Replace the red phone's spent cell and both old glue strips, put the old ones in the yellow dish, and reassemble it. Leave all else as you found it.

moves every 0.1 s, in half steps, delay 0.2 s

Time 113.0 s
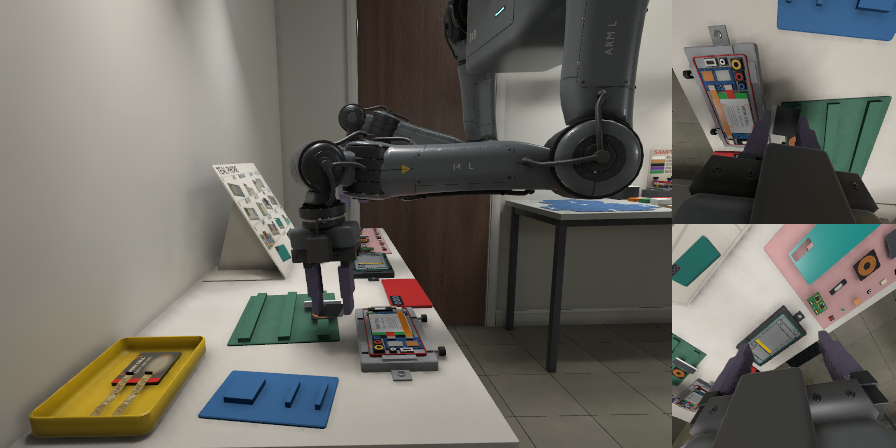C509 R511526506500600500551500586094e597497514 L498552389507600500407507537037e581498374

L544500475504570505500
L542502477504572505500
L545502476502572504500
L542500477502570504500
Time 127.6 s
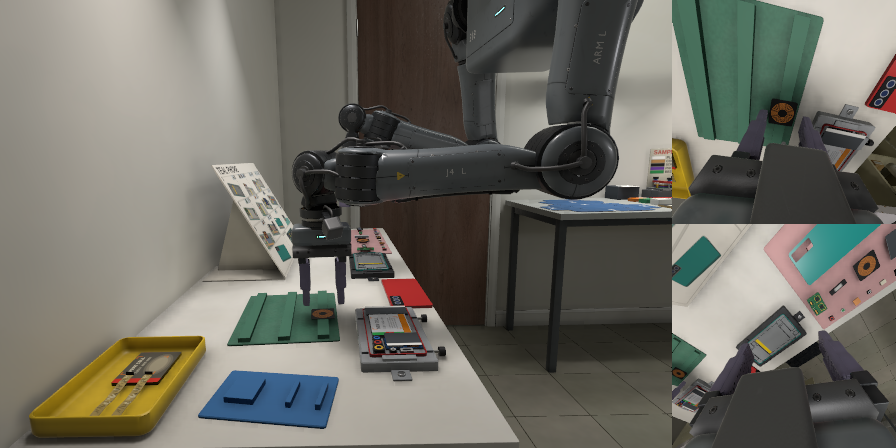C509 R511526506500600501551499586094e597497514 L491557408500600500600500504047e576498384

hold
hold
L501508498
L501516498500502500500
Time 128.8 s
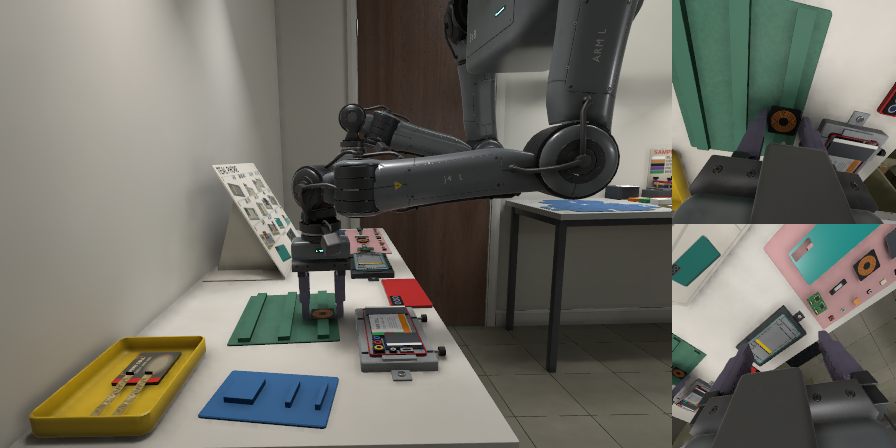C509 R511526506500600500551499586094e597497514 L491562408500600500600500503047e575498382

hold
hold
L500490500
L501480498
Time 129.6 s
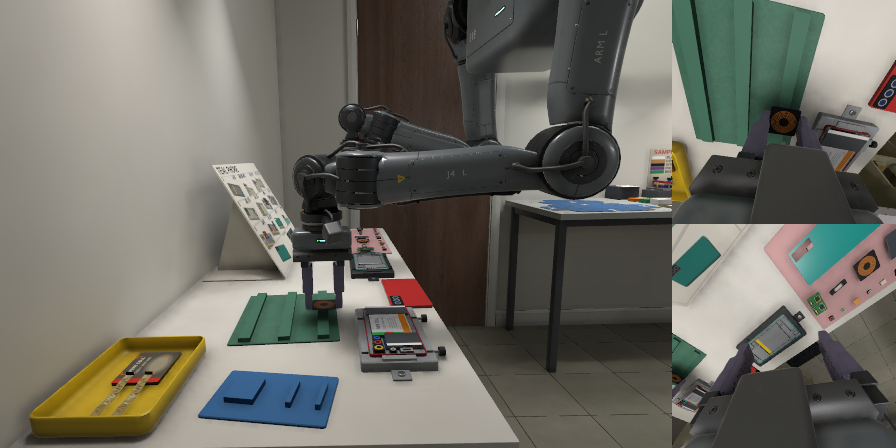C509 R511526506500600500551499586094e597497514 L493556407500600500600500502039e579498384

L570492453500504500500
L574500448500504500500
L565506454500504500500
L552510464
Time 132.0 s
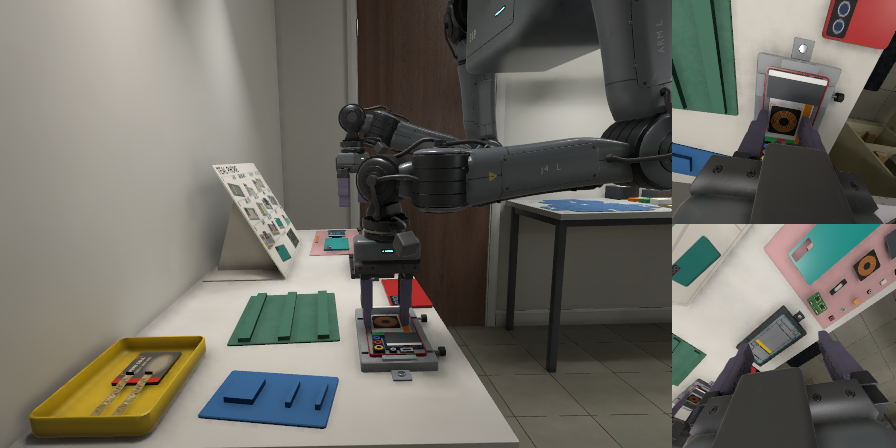C509 R511526506500600500551500586094e597497514 L515558391499600500600501498045e603496381

L500490500
hold
hold
hold
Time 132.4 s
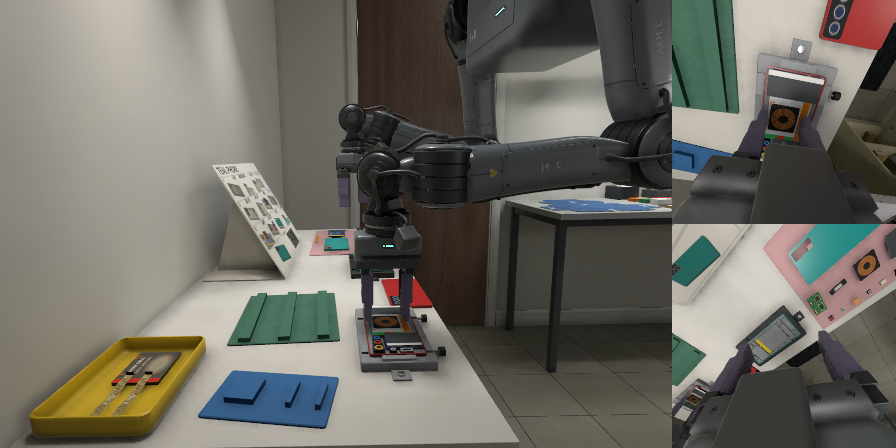C509 R511526506500600500551499586094e597497514 L516556391499600500600501498045e604496383

hold
hold
hold
hold
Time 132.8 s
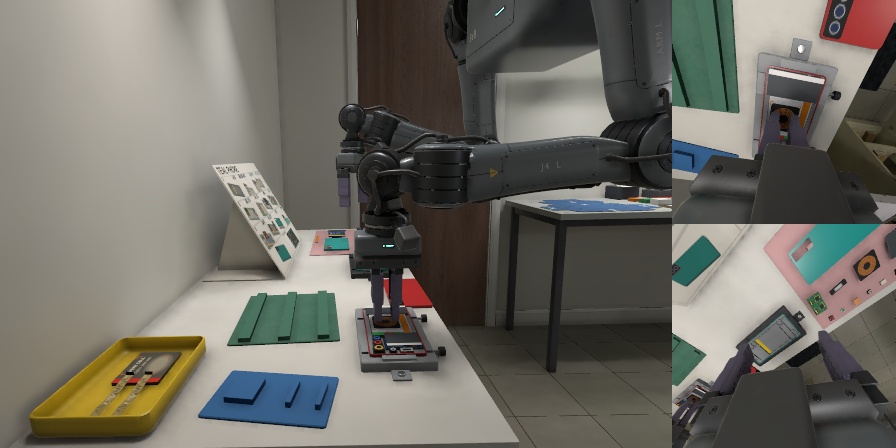C509 R511526506500600500551499586094e597497514 L516556391499600500600501498014e604496383

L500506500
L500512500
L503514500
L504514501
L507518500
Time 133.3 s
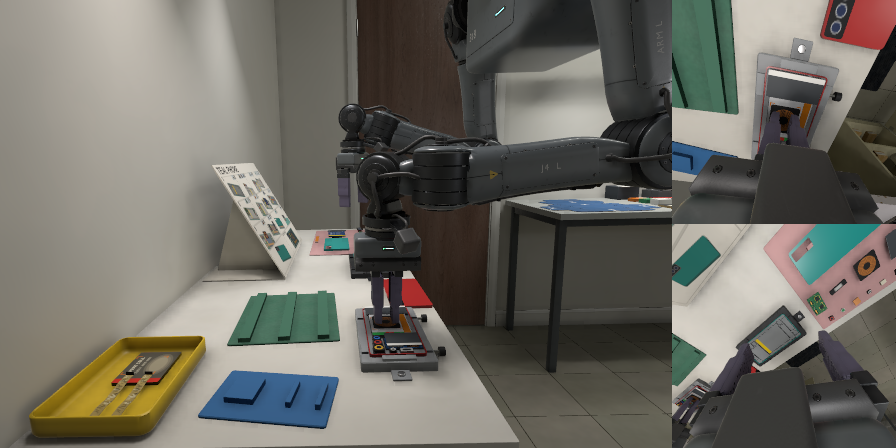C509 R511526506500600500551499586094e597497514 L516558391499600500600501498014e603496382

L509524502
L509524502500498497500
hold
hold
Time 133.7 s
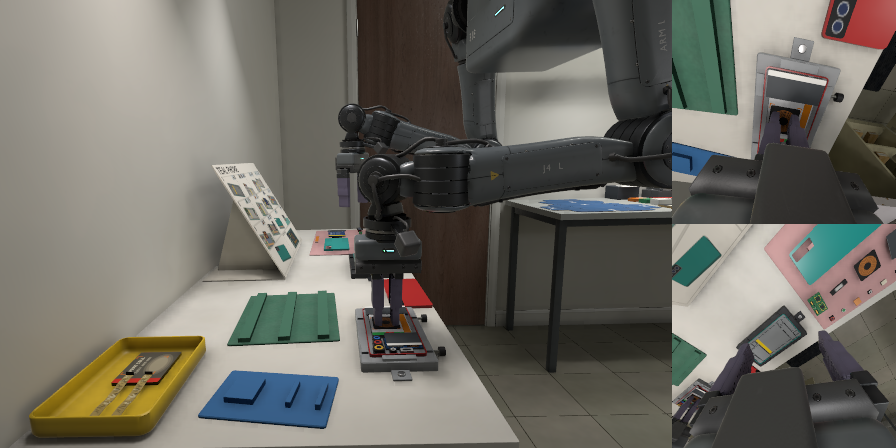C509 R510526506500600500551500586094e597497514 L516558391499600500600501498014e604496381

L507514500
L504506501
L503496500
L502486501500500500540
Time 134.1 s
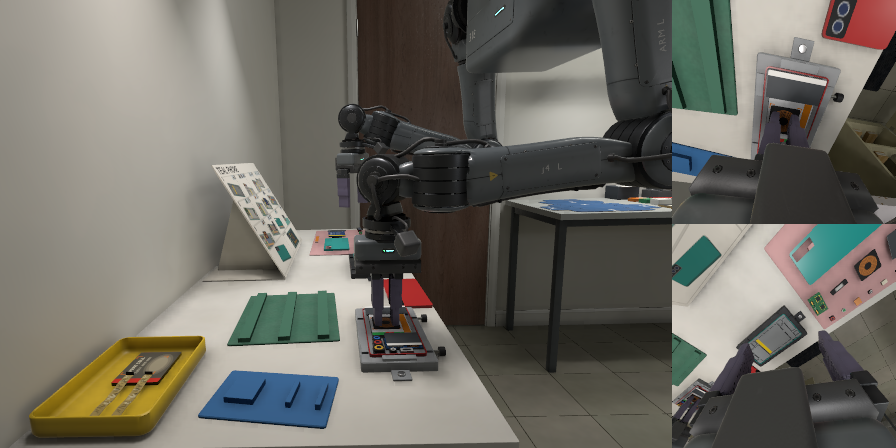C509 R510526506500600500551500586094e597497514 L516558391499600500600501498014e603496381

L501478506500500500540
L504478515500500500540
L510482537500500500540
L519488557500500500540
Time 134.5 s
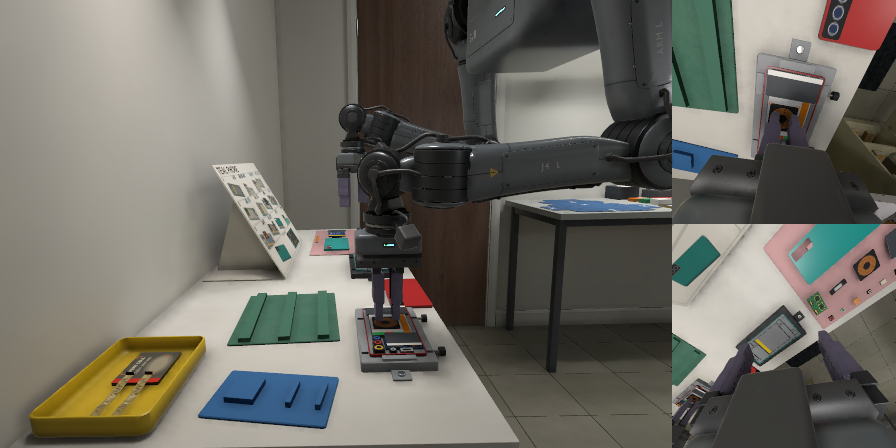C509 R511526506500600500551500586094e597497514 L516555392500600500600500498014e604496384

L526494575500500500540
L529498587500500500540
L530500593501498498534
L532500594
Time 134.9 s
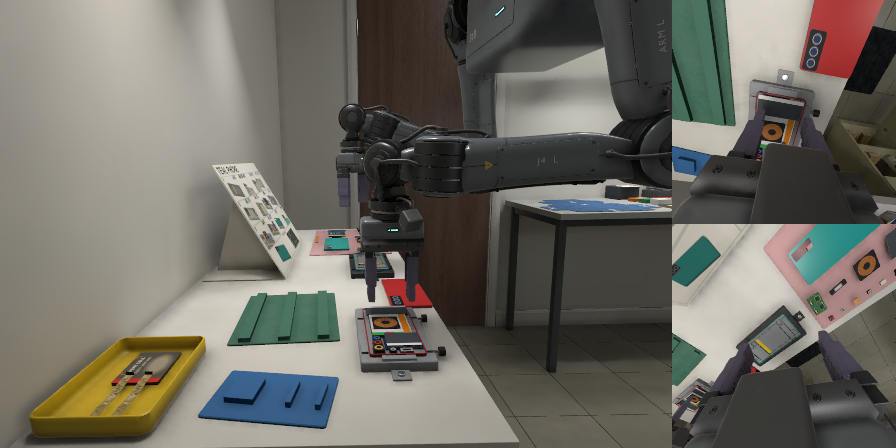C509 R511526506500600500551499586094e597497514 L521553406500600500600500498054e605495378

L532502594
L530508590
L523518575
L519526557
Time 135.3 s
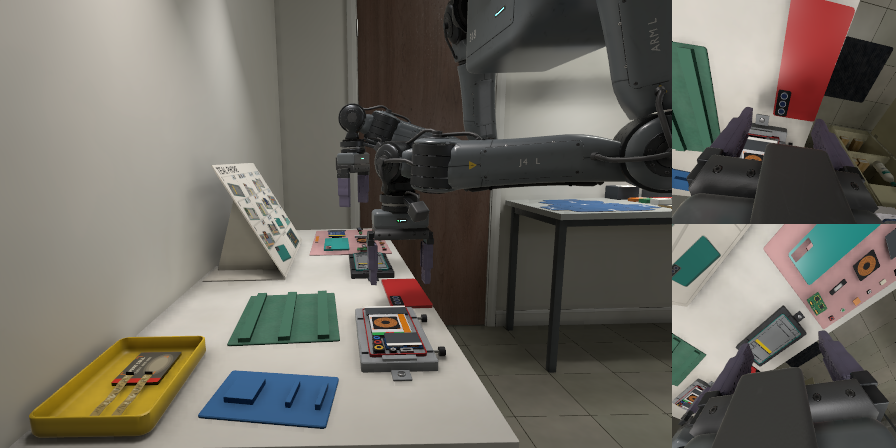C509 R511526506500600501551499586094e597497514 L528553427500600500600500499088e598497374

L512526534
L505520514
L500512503
hold
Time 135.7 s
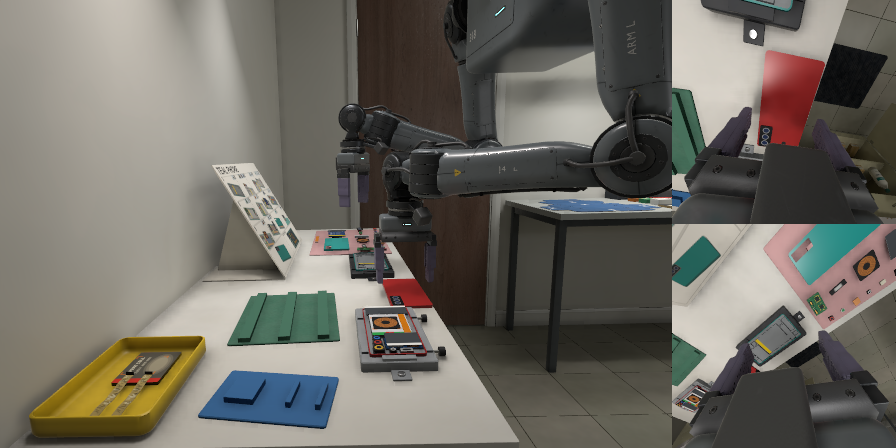C509 R511526506500600501551499586094e597497514 L531558437500600500600500499088e593497373

hold
hold
L500508500
L499518502
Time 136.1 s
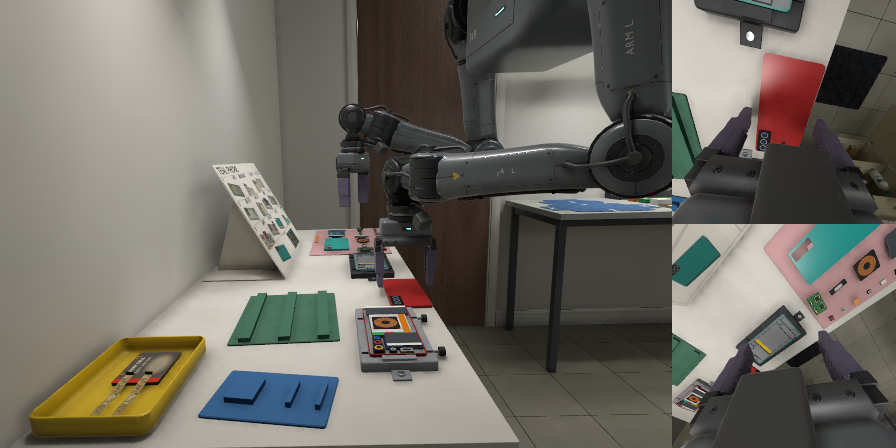C509 R511526506500600500551499586094e597497514 L531559438500600500600500499088e593497373

L499520502
L500518500
hold
hold
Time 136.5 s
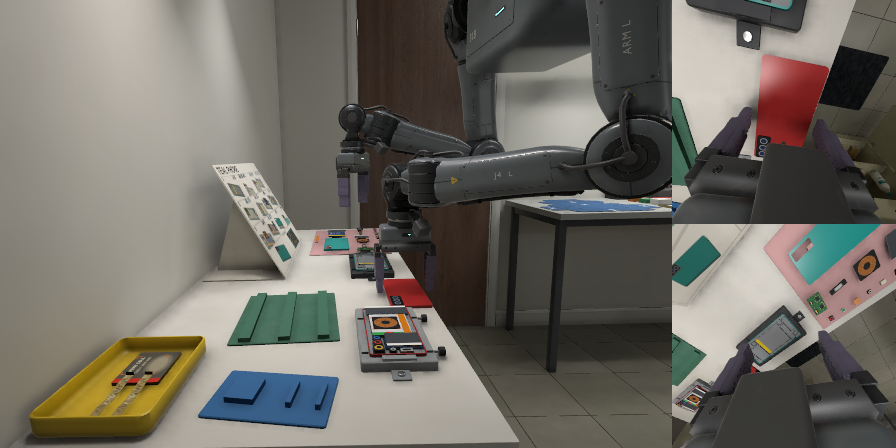C509 R511526506500600500551499586094e597497514 L531563438500600500600500499088e591498372

L500500500
L500500500499500502481
hold
hold
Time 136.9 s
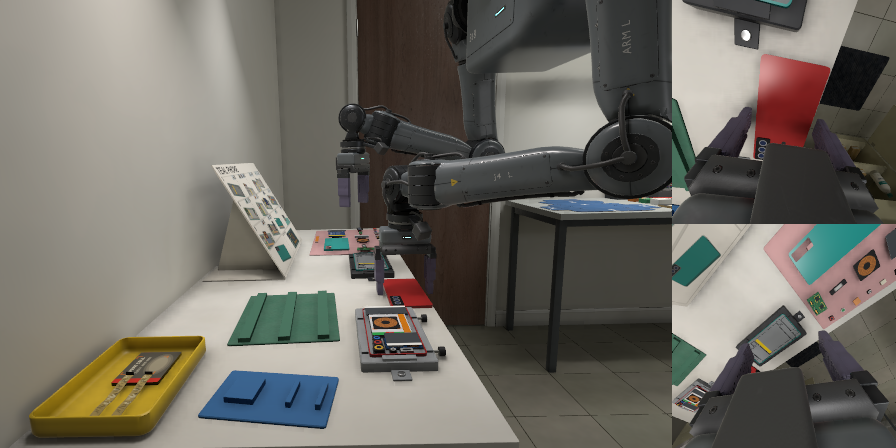C509 R511526506500600500551499586094e597497514 L531563438500600500600500499088e590498371

hold
hold
hold
hold
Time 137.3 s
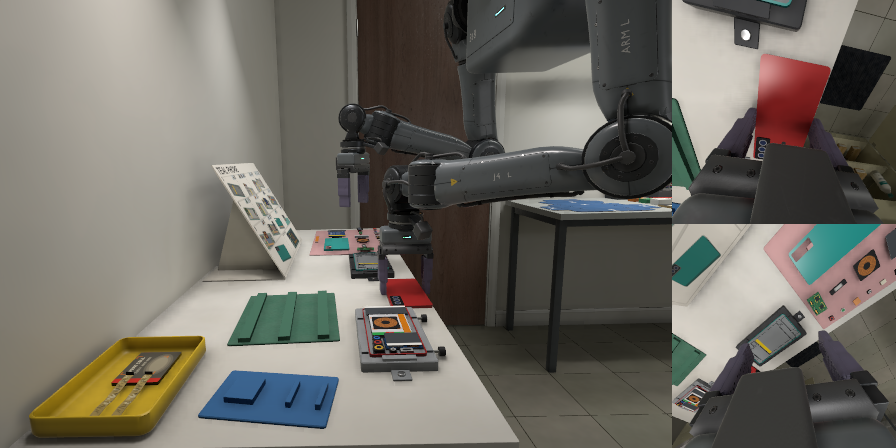C509 R511526506500600500551499586094e597497514 L531563438500600500600500499075e590498371

L500500500500500500494
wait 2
L500492500
L500480500
L500468497
L498460489
L491464468
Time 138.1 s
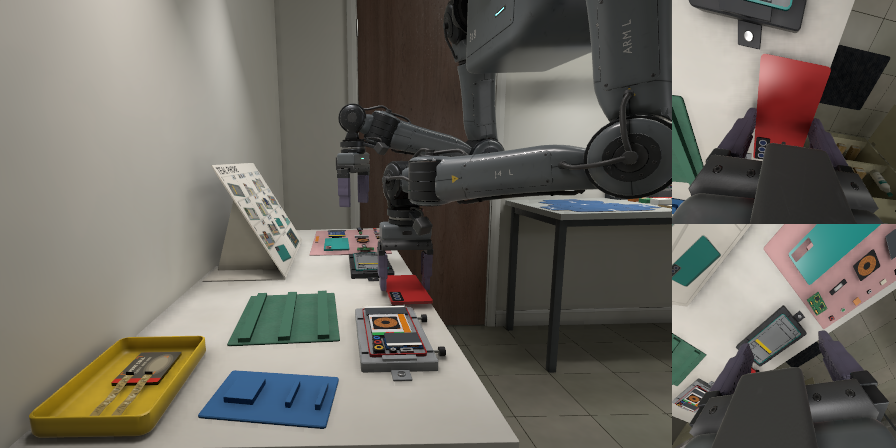C509 R511526506500600500551499586094e597497514 L531559437500600500600500499075e592497372

L484472445
L478482423
L473492410500500500500
L472498404
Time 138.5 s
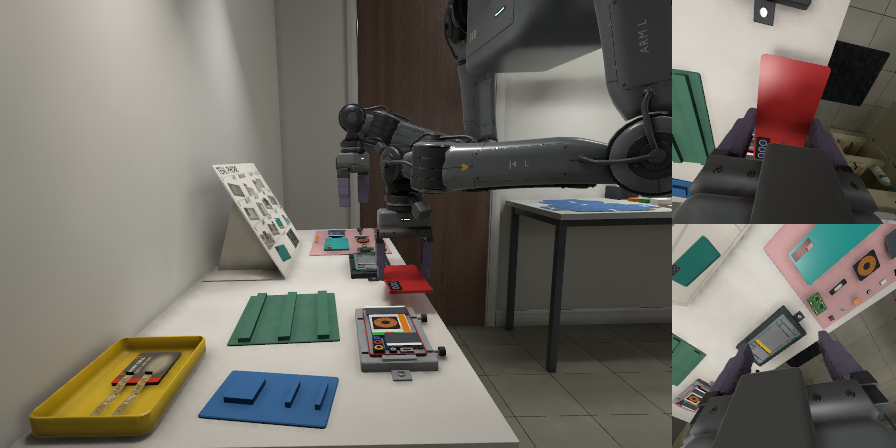C509 R511526506500600500551500586094e597497514 L528553426500600500600500499075e600496374

L471500403
L469500404
L471500406
L475502416500502500500
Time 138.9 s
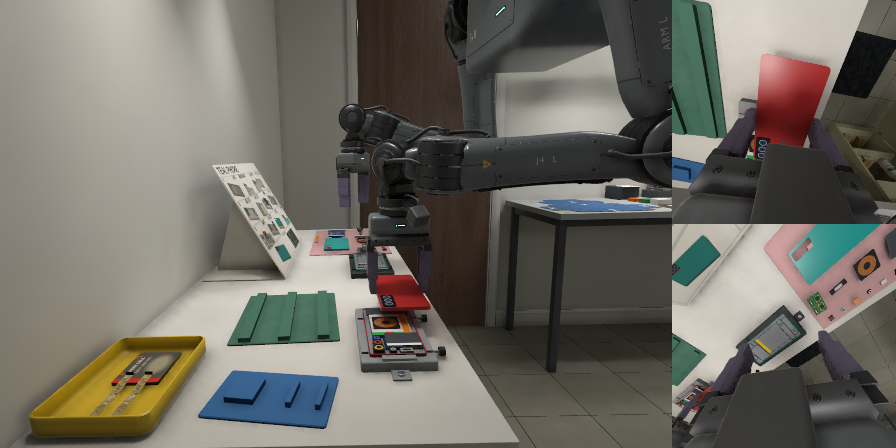C509 R511526506500600500551500586094e597497514 L522553404500600500600500499075e607495380

L481506433
L485508456
L491508476
L496506489
